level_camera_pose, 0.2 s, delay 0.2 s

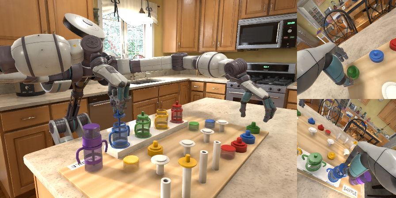R -111 190 718, 2 100 -2, 74 -4 -67, 0, tips 21 43 153, 25 69 155, 9 55 79. L 508 278 916, 0 100 0, -74 0 67, 80, tips 21 -8 154, 34 -108 155, 9 -108 155. Base. Camera 373, 0 21 98, 100 0 0
R472548430502600498574496433000t500500500i500500500m500500500 L627570479500600500426500567080t500500500i500500500m500500500 B500500500

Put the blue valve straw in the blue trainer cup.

R472555430503600497574496433000t502513496i502486495
